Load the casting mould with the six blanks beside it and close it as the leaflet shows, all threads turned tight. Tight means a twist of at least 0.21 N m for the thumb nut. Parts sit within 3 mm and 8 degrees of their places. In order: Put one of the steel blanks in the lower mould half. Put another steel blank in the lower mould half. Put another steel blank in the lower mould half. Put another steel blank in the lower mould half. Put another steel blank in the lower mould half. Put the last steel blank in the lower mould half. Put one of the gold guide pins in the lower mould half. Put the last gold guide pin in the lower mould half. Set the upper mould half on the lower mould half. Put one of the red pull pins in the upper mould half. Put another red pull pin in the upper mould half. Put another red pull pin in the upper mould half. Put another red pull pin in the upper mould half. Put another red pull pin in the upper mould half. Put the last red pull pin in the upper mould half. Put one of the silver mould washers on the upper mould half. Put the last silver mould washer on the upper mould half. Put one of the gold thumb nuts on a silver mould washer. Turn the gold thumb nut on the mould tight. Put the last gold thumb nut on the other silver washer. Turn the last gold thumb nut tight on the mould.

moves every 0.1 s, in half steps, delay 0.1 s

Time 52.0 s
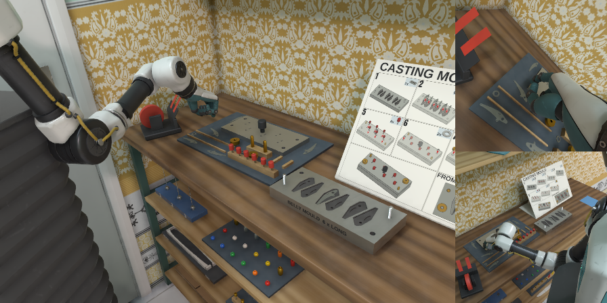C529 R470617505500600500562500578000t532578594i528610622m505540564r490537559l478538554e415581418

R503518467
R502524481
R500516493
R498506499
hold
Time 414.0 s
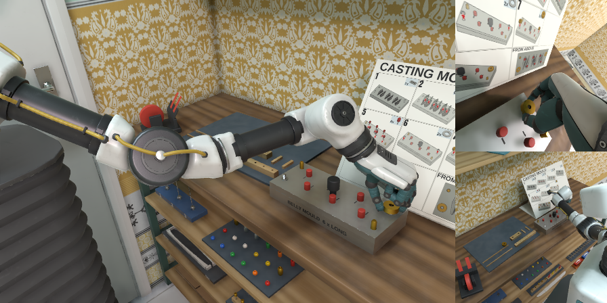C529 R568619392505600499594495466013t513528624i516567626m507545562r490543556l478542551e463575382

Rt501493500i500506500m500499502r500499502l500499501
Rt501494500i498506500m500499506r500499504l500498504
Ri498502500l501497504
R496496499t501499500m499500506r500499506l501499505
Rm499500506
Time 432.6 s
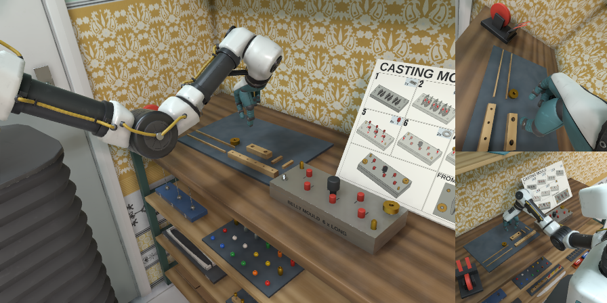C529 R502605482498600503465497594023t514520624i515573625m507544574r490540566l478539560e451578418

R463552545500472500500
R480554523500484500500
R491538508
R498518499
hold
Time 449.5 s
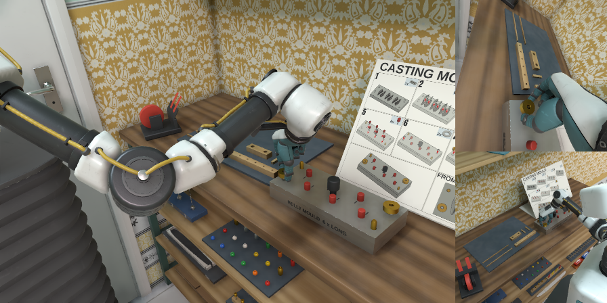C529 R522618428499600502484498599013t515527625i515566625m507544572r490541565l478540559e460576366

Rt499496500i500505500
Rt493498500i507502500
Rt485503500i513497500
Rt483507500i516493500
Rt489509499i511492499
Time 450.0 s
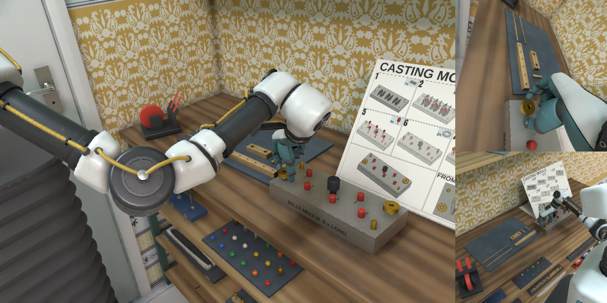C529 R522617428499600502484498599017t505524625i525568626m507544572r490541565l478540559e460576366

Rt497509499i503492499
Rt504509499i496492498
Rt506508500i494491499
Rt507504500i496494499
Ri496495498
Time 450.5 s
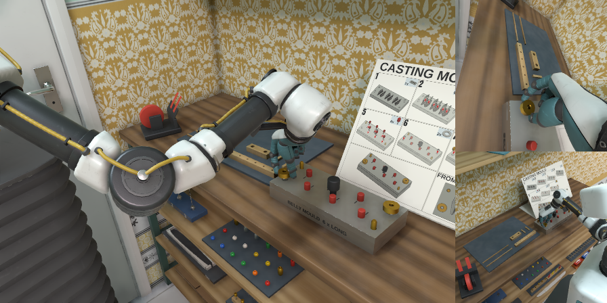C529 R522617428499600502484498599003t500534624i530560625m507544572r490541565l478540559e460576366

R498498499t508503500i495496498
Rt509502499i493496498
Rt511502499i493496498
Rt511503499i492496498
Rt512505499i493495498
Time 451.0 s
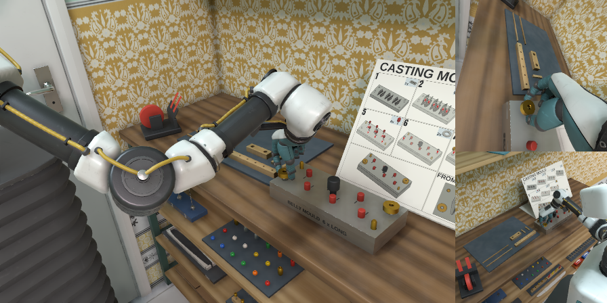C529 R522618428499600502484498599010t506529624i523564626m507544572r490541565l478540559e460576367

Rt511507498i494494498
hold
Rt505499500i498501500
Rt503496500i499504500
Rt502496500i499504500
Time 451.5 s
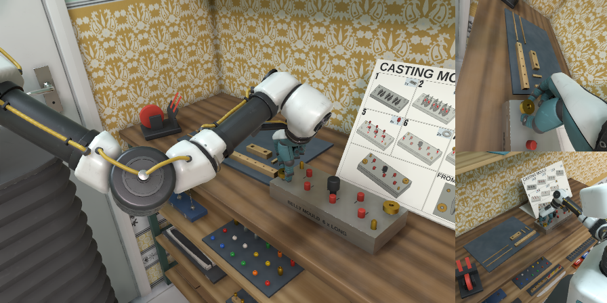C529 R523618428499600502484498599015t516525625i515567625m507544572r490541565l478540559e460576367

Rt495498500i503503500
Rt488501500i511499500
Rt483506500i516495500
Rt485508500i514492500
Rt493509499i506492499
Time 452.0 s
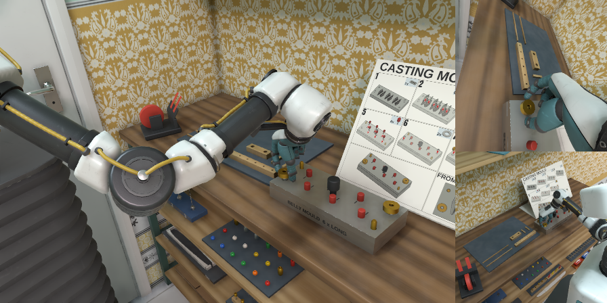C529 R522618428499600502484498599015t502526625i529567626m507544572r490541565l478540559e460576367

Rt502509499i499492498
Rt507509499i495491498
Rt508505500i495493499
Ri495494499
Rt507503500i494495498
Rt509503500i494496498
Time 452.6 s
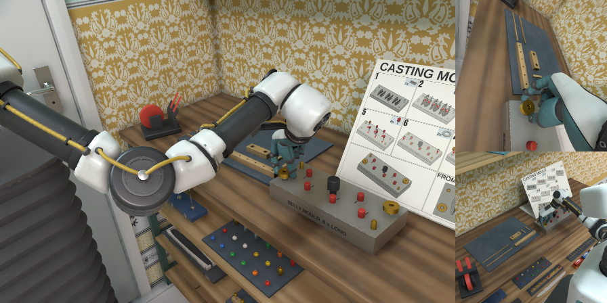C529 R522618428499600502484498599004t501534624i530560625m507544572r490541565l478540559e460576367

Rt511503499i493496498
Rt511503499i492496498
Rt512504499i492495498
Rt511506499i493493498
Rt510507498i496493498
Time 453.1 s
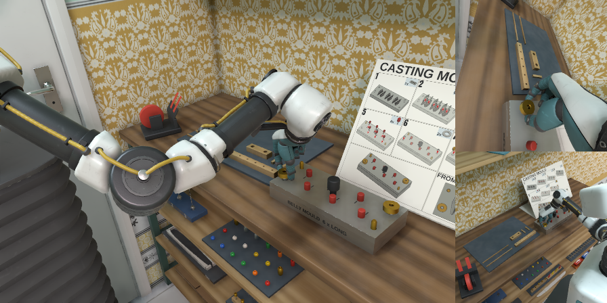C529 R522618428499600502484498599011t508529625i520565626m507544572r490541565l478540559e460576367

Rt506499500i497500500
Rt505497500i499503500
Rt503495500i499504500
Rt499497499i501503499
Rt491499499i508501499
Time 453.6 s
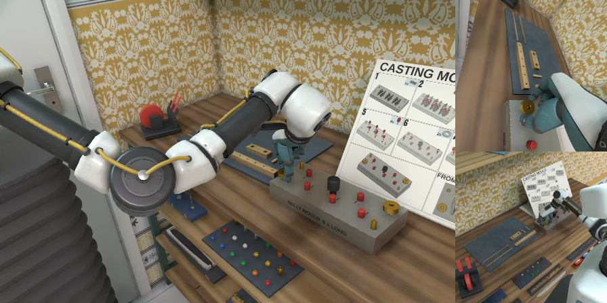C529 R522618428499600502484498599016t516525625i515568626m507544572r490541565l478540559e460576366

Rt485504500i515497500
Rt484507500i516493500
Rt490509500i510492500
Rt498509500i501492499
Rt505509500i496491499
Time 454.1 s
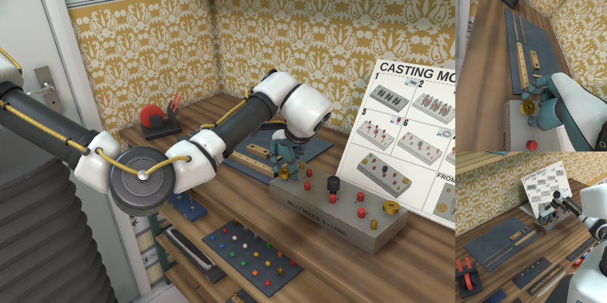C529 R522618428499600502484498599010t498529624i532564625m507544572r490541565l478540559e460576367

Rt507508499i494491498
Rt507504500i495494499
Rt507503500i495495498
Rt508503500i494495498
Rt509503499i493495498
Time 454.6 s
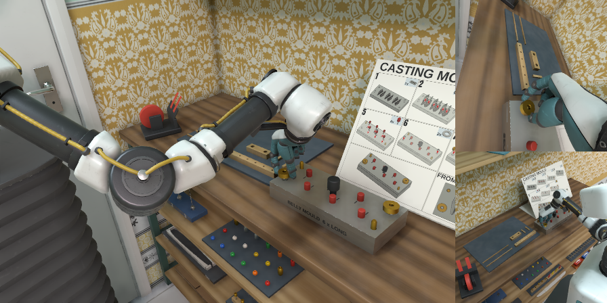C529 R522618428499600502484498599004t501534624i530561626m507544572r490541565l478540559e460576367

Rt510503499i492495498
Rt511504498i492495497
Rt511505498i493494497
Rt510507498i495493498
hold
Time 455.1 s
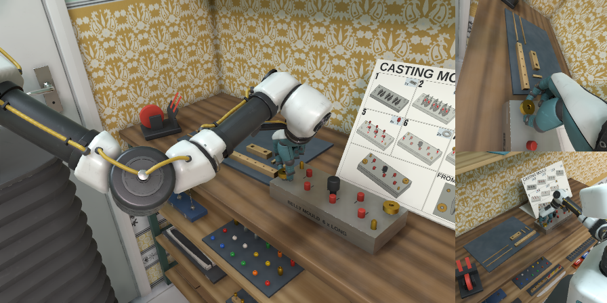C529 R522618428499600502484498599012t510528625i520566625m507544572r490541565l478540559e460576367

Rt503498500i498501500
Rt502495500i499504500
Rt501495500
Rt494497500i505503500
Rt486502500i512499500
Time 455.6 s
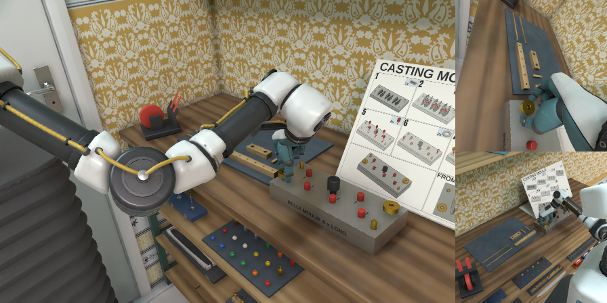C529 R522618428499600502484498599018t517523625i515569625m507544572r490541565l478540559e460576366

Rt483507500i516494500
Rt487509500i512492500
Rt496509499i505492499
Rt503509499i498491498
Rt507509499i495491498
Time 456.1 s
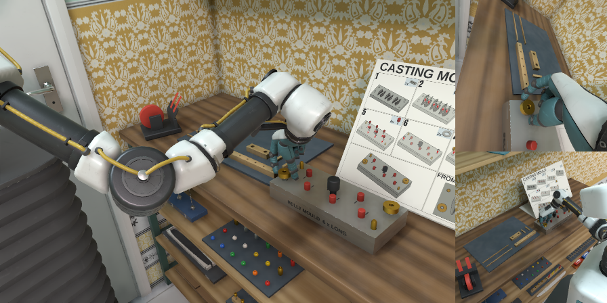C529 R522618428499600502484498599008t498531625i532562625m507544572r490541565l478540559e460576367

Rt507504500i495494499
hold
Rt507502500i495496499
Rt509502499i494496498
Rt510502499i493496498
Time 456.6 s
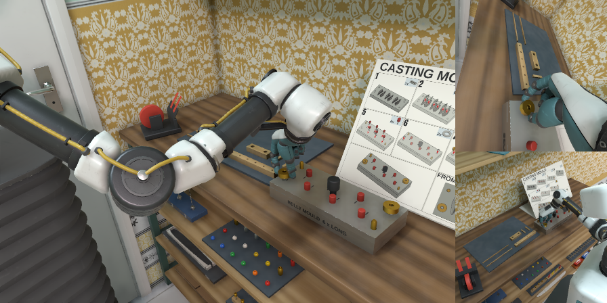C529 R522618428499600502484498599003t501534624i529560625m507544572r490541565l478540559e460576367

Rt511503499i492496498
Rt511504499i492495498
Rt510506498i493494498
Rt509507498
Rt505500500i498501500
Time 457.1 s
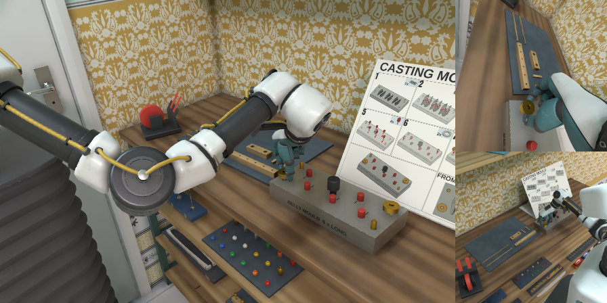C529 R522618428499600502484498599013t512527625i517565625m507544572r490541565l478540559e460576367

Rt503497500i499504500
Rt502496500i500505500
Rt497497500i503503500
Rt489500500i509500500
Rt483505500i514495500
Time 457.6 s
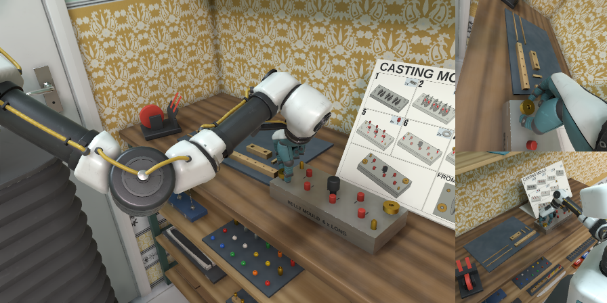C529 R522618428499600502484498599019t516523625i516570625m507544572r490541565l478540559e460576366

Rt484508500i515492500
Rt492508499i508492499
Rt500509499i500492499
Rt506509499i495492498
Rt507508499i495492498
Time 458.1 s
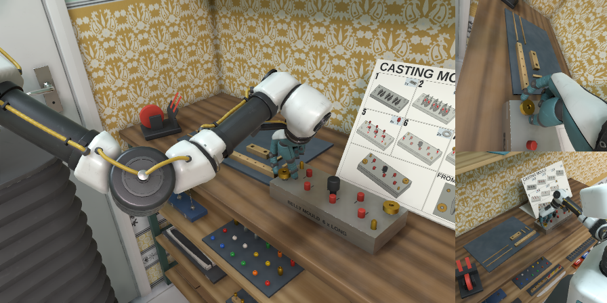C529 R522618428499600502484498599005t498533624i532561625m507544572r490541565l478540559e460576367

Rt507504500i496494498
Rt507503500i495495498
Rt508502500i494496498
Rt510502499i493496498
Rt511503499i492496498
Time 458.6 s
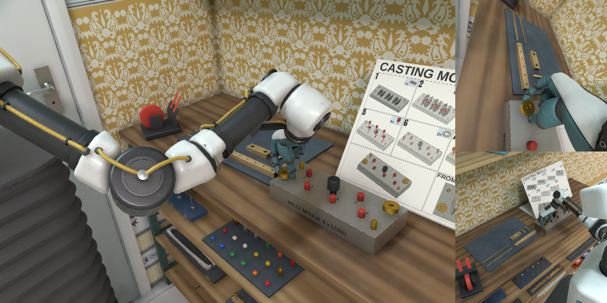C529 R522618428499600502484498599006t502532624i527562625m507544572r490541565l478540559e460576367

Rt512504499i492495498
Rt512506498i493494498
Rt510507498i495493498
Rt508508498
Rt504498500i499502500
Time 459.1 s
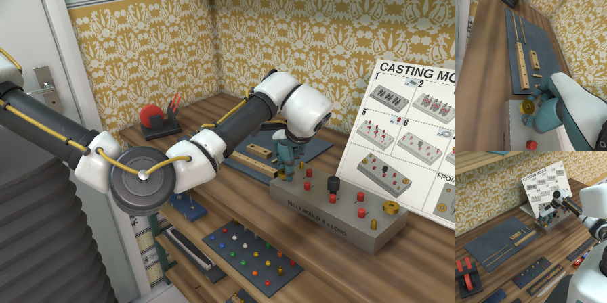C529 R523618428499600502484498599013t514527624i515566625m507544572r490541565l478540559e460576367

Rt503495500i500505500
Rt500496500
R496498499t493499500i507502500
Rt485503500i513497500
Rt483507500i516493500
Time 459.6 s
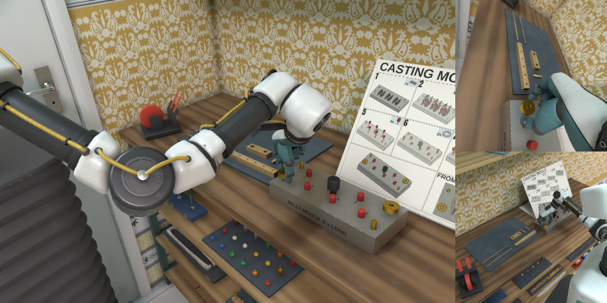C529 R522618428499600502484498599019t512523625i519570625m507544572r490541565l478540559e460576366

Rt488509500i510492500
Rt497509499i503492499
Rt505509499i497492498
Rt507509499i494491498
Rt507504500i495493498
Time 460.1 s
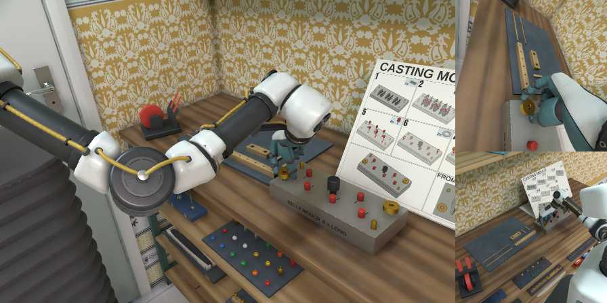C529 R522618428499600502484498599004t499534624i532561625m507544572r490541565l478540559e460577366

Rt507503500i495494498
Rt508502500i494495498
Rt509502500i493495498
Rt511502499i493495498
Rt511503499i492494498
Rt512505498i493494497
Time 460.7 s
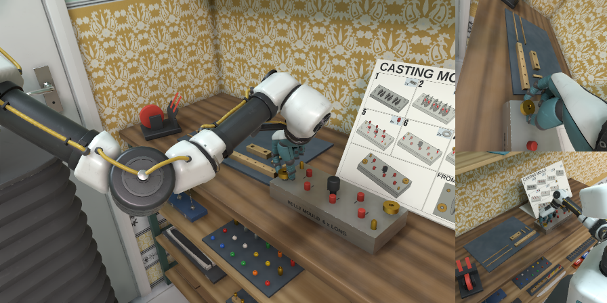C529 R522618428499600502484498599009t505530625i524564626m507544572r490541565l478540559e460577367

Rt510506498i494493497
Rt508507498i497492498
Rt504499500i498500500
Rt502495500i499503500
Rt501495500i499504500
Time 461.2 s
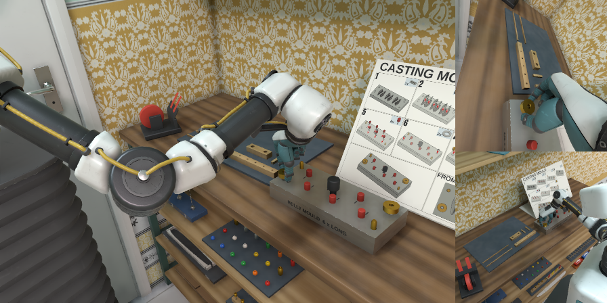C529 R523618428499600502484498599013t516527624i515567625m507544572r490541565l478540559e460577366

Rt496497500i504502500
Rt488501500i511499500
Rt483506500i516494500
Rt485508500i514492500
Rt493508500i506492500
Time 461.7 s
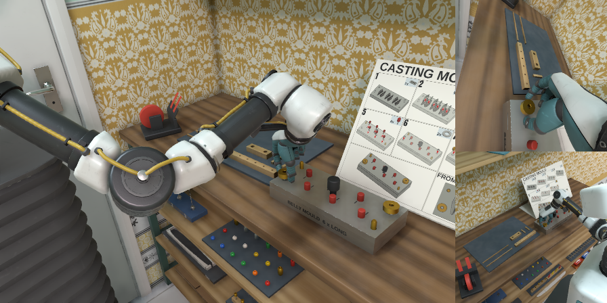C529 R522618428499600502484498599016t505525625i526568625m507544572r490541565l478540559e460577366

Rt502509500i499492499
Rt507509499i495491498
Rt508506500i495494498
Ri495495498
Rt507502500i495496498
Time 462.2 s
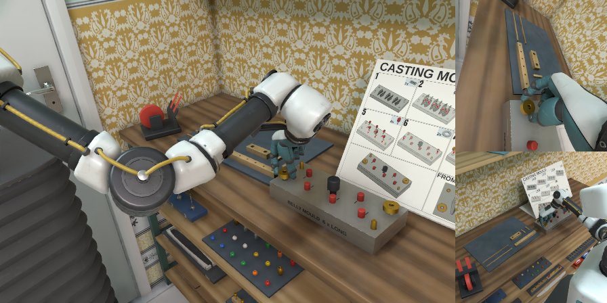C529 R522618428499600502484498599002t501535624i531559625m507544572r490541565l478540559e460577366

Rt508502499i494496498
Rt510502499i493496498
Rt510503499i492496498
Rt510504498i492495498
Rt510506498i493494498
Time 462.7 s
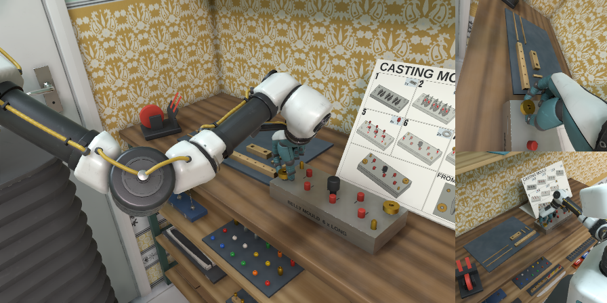C529 R522618428499600502484498599009t506530625i524564625m507544572r490541565l478540559e460577367

Rt509507498
Rt505499500i497500500
Rt503497500i498503500
Rt502495500i499505500
Rt498496500i501503500
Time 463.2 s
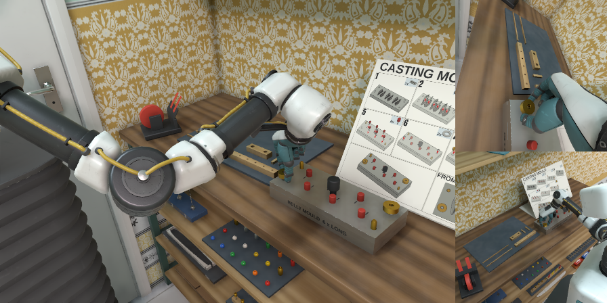C529 R522618428499600502484498599015t516526625i515567626m507544572r490541565l478540559e460576366

Rt491499500i508501500
Rt484504500i514496500
Rt484508500i516493500
Rt490509499i510492499
Rt499509500i502492499
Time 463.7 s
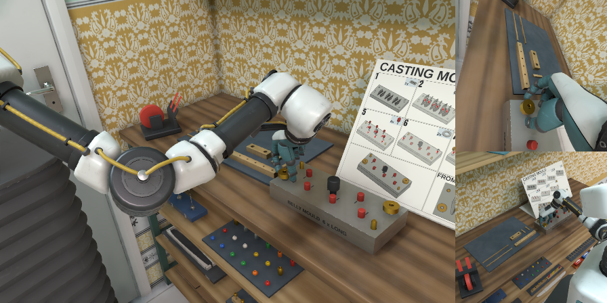C529 R522618428499600502484498599017t504524625i526568626m507544572r490541565l478540559e460577366

Rt505509499i496491498
Rt507508499i494492498
Rt506504500i495494499
Rt506503500i495495499
Rt508502499i495496498
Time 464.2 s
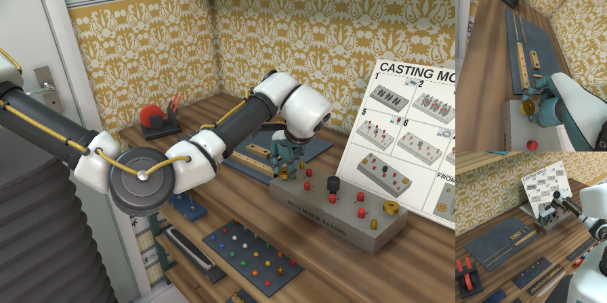C529 R522618428499600502484498599003t501534624i530560625m507544572r490541565l478540559e460577366

Rt509502499i493496498
Rt511503499i493496498
Rt511504499i492495498
Rt511505499i493494498
Rt510507498i494493498
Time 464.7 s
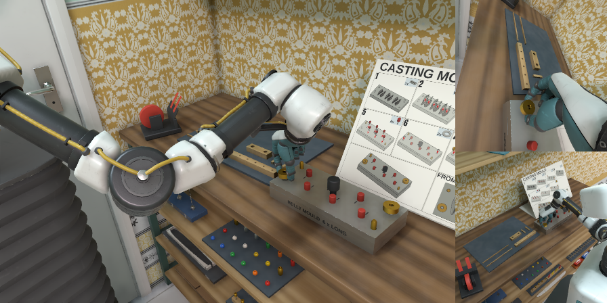C529 R522618428499600502484498599011t508528625i522565626m507544572r490541565l478540559e460577367

Rt508508498
Rt504499500i498501500
Rt502496500i499504500
Ri500504500
Rt494498499i505503499
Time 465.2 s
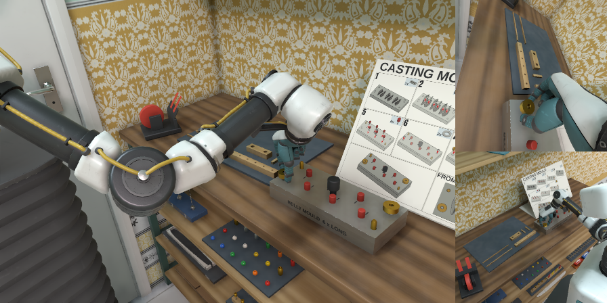C529 R522618428499600502484498599016t516525625i515568626m507544572r490541565l478540559e460576366

Rt486502500i512499500
Rt483506500i516494500
Rt487508500i512492500
Rt495509499i505492499
Rt503509500i498492499
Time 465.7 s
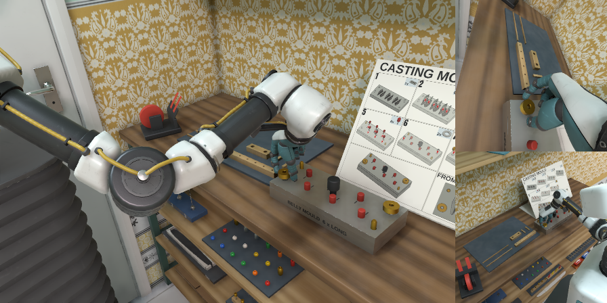C529 R522618428499600502484498599012t499528625i531565626m507544572r490541565l478540559e460577366

Rt507509499i495491498
Rt507505500
Rt507504500i495494498
Rt507503500i494495498
Rt509502499i493496498
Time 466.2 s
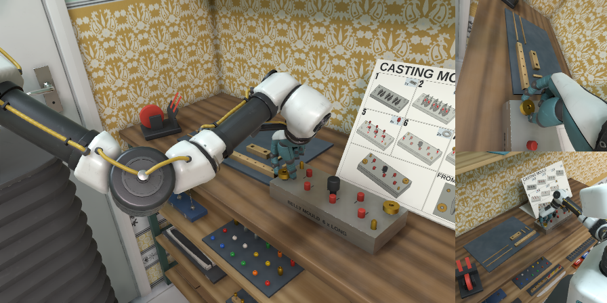C529 R522618428499600502484498599004t501533624i529561625m507544572r490541565l478540559e460577366

Rt511503499i493496498
Rt512503499i493495498
Rt512504499i493494498
Rt511506498i493493498
Rt509507498
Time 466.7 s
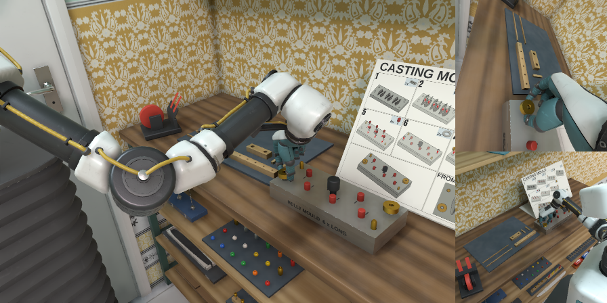C529 R523618428499600502484498599012t510528625i519566626m507544572r490541565l478540559e460577367

Rt505499500i497500500
Rt503496500i499503500
Rt503495500i500504500
Rt498497500i503503500
Rt490500500i510500500
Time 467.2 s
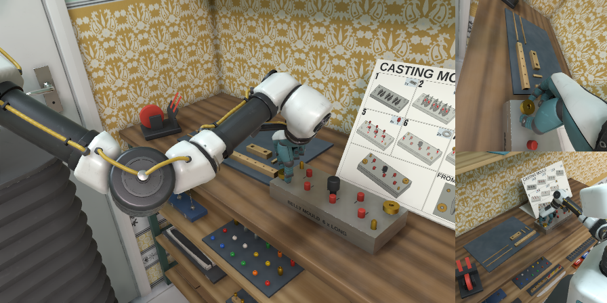C529 R522618428499600502484498599019t517523625i515570626m507544572r490541565l478540559e460576366

Rt484505500i515495500
Rt484508500i515492500
Rt491508500i507492499
Rt500509499i500492498
Rt506509499i495491498
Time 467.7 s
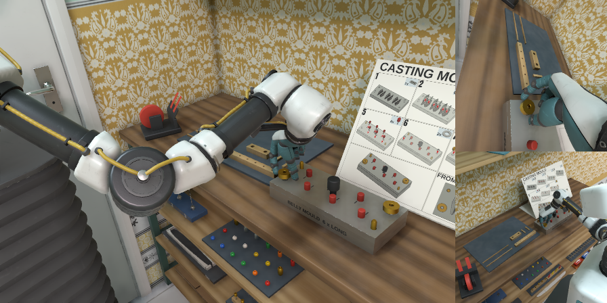C529 R522618428499600502484498599008t497530625i532562625m507544572r490541565l478540559e460577366

Rt507508499i494492498
Rt507503500i495494499
Rt507503500i495495498
Rt508503500i494495498
Rt509503499i493495498
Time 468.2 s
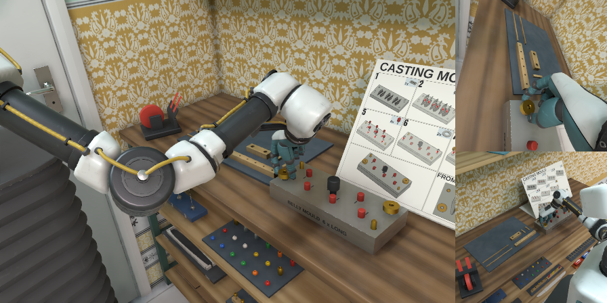C529 R522618428499600502484498599005t502533624i529561626m507544572r490541565l478540559e460577367

Rt510503499i492495498
Rt511504498i492494497
Rt510505498i493493497
Rt509507498i495493498
Rt507507498
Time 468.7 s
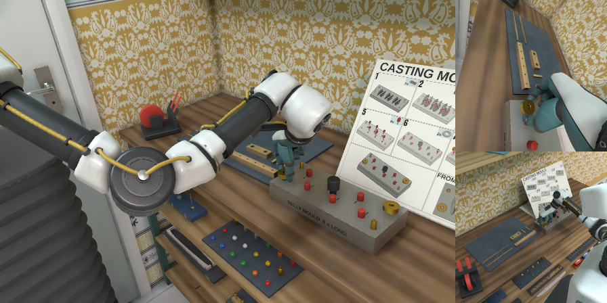C529 R522618428499600502484498599012t513528624i517566625m507544572r490541565l478540559e460577367

Rt503497500i499502500
Rt502495500i500504500
Rt499495500
Rt492498500i506502500
Rt485503500i513498500
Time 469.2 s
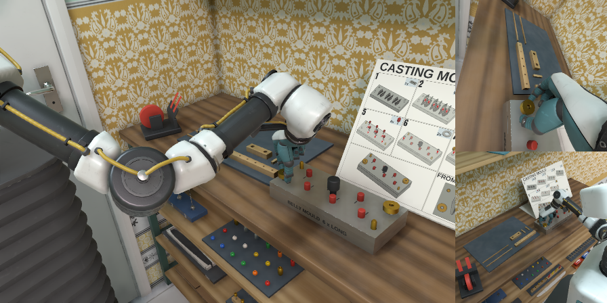C529 R522618428499600502484498599019t516523624i515570625m507544572r490541565l478540559e460576366

Rt483507500i516493500
Rt488509500i511492500
Rt497509499i503492499
Rt505509499i497492498
Rt508508499i495491498
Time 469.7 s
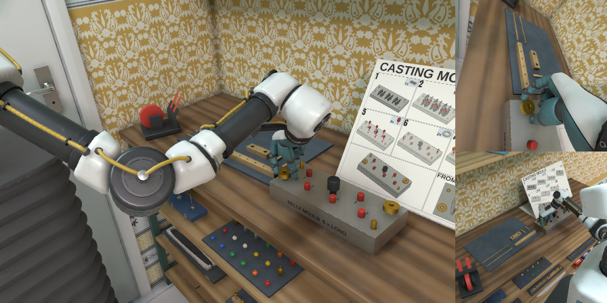C529 R522618428499600502484498599004t498533624i532561625m507544572r490541565l478540559e460577366

Rt507503500i496494499
Ri495495499
Rt507502500i494496498
Rt509502500i494496498
Rt510502499i493496498
